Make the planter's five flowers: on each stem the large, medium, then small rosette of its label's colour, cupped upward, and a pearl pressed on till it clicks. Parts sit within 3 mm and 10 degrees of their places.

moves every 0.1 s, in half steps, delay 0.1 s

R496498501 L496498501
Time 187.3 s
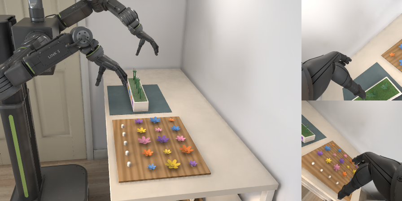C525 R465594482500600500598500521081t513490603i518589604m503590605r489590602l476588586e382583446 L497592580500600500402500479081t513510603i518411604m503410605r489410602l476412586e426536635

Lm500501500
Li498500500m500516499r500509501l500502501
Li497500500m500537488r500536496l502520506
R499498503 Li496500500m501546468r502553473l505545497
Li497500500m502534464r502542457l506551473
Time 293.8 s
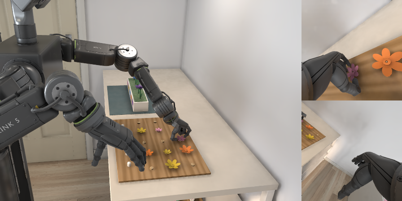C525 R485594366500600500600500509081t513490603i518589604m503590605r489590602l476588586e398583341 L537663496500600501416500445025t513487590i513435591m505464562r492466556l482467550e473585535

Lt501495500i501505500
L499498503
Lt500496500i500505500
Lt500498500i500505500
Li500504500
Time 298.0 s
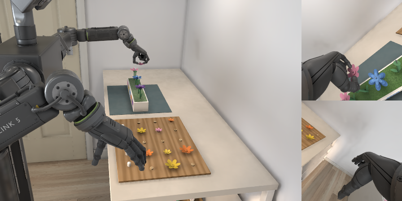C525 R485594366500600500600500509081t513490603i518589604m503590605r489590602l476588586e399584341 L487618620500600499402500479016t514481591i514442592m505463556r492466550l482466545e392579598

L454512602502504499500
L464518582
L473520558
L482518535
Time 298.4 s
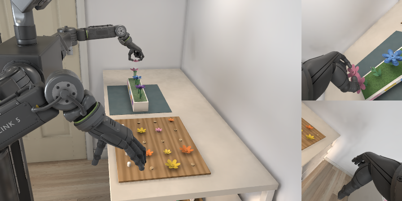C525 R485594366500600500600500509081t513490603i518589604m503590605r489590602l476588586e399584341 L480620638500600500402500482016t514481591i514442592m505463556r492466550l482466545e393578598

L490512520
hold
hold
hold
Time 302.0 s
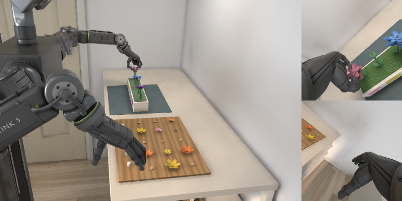C525 R485594366500600500600500509081t513490603i518589604m503590605r489590602l476588586e399584341 L478633643500600500402500480016t514481591i514443592m505463556r492466550l482466545e394579598

L497504499
hold
hold
hold
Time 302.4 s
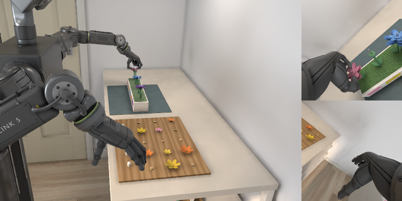C525 R485594366500600500600500509081t513490603i518589604m503590605r489590602l476588586e399584341 L478634642500600500402500480016t514481591i514443592m505463556r492466550l482466545e395579598

hold
Li500504498
Lt500501499i500499499m500500502r500500502l500500501
Lt499505500i499494499m500500505r500502503l500500503
Lt499506500i499492499m500500505r500501505l500501503
Li499493500m500500504
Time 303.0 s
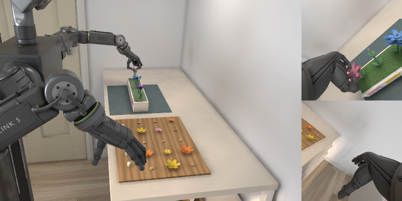C525 R485594366500600500600500509081t513490603i518589604m503590605r489590602l476588586e399584341 L478634642500600500402500480018t514483591i514441591m505464558r492466552l482466546e394579598

Ll500500501
Li500499500l500500501
Ll500500501
Ll500500501
L499496498
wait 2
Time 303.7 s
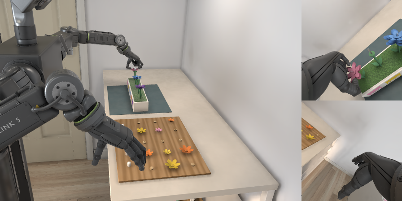C525 R485594366500600500600500509081t513490603i518589604m503590605r489590602l476588586e399584341 L478634642500600500402500480026t513487591i513434591m505464562r492467555l482467550e394579598

L498494501
L498490501
L499476496
L501458489
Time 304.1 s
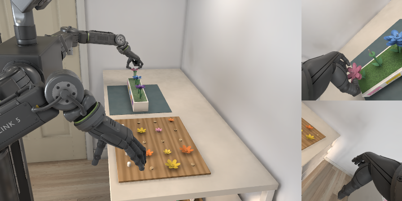C525 R485594366500600500600500509081t513490603i518589604m503590605r489590602l476588586e399584341 L478634643500600500402500480026t513487591i513434591m505464562r492467555l482467550e395578598

L504440475
L510430454500502500500
L517432431
L525442405500504500500
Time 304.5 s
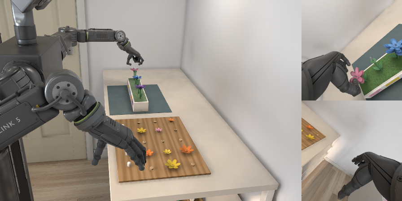C525 R485594366500600500600500509081t513490603i518589604m503590605r489590602l476588586e399584341 L479626639500600500402500480026t513487591i513434591m505464562r492467555l482467550e392579598

L532458383500506500500
L535474368500508500500
L537488359498508501500
L537496354498510501500
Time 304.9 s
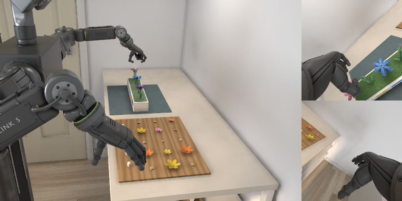C525 R485594366500600500600500509081t513490603i518589604m503590605r489590602l476588586e399584341 L483618623500600501401500483026t513487591i513434591m505464562r492467555l482467550e390579598

L539500354498510501500
L539502354497510499500
L539506354497510499500
L539510354497510499500
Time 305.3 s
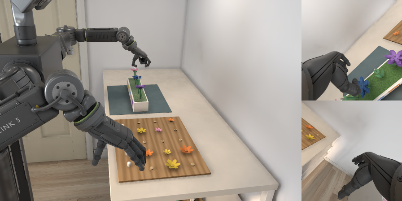C525 R485594366500600500600500509081t513490603i518589604m503590605r489590602l476588586e399584341 L490618600499600501401500488026t513487591i513434591m505464562r492467555l482467550e392578598

L539516354498510501500e564480502
Re497496499 L538524356498510501500e573472498
L537532359498510501500e582470493
L535542361499510498500e591468488
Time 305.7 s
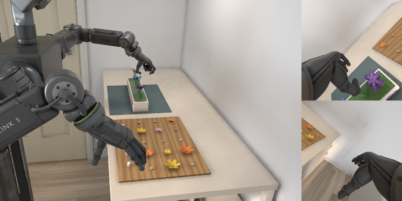C525 R485594366500600500600500509081t513490603i518589604m503590605r489590602l476588586e399583341 L496620577499600500400499493026t513487591i513434591m505464562r492467555l482467550e402575598

L535550366499510498500
L534556368499510498500
L534562370500510500500
L532566371498510501500
